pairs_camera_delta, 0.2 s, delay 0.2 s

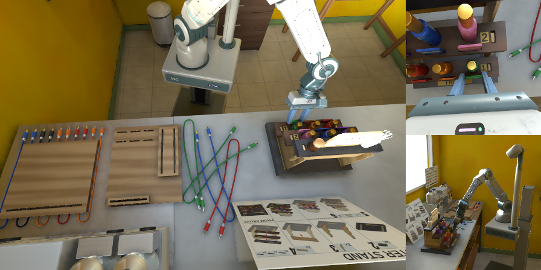R 366 -60 714, 2 68 73, -100 6 -3, 39. Base. Camera 740, 1 -40 -92

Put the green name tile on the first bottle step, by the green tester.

position x=+1 y=+2 z=+8 rotation rx=-0.5 ry=+0.1 rz=-0.1 grip=-10 | base forward=+0 left=+0 turn_left=+0.0
